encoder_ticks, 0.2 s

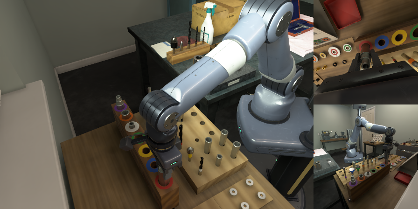R joints -46 45 57 0 77 10, 450 404 970, 1 0 -100, 58 -81 0, 32. Torso joints 460. Base. Camera 387 722 1506, 15 -73 -67, -99 -15 -6
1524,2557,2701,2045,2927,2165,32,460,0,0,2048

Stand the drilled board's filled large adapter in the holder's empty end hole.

1524,2582,2733,2045,2871,2166,21,460,0,0,2048
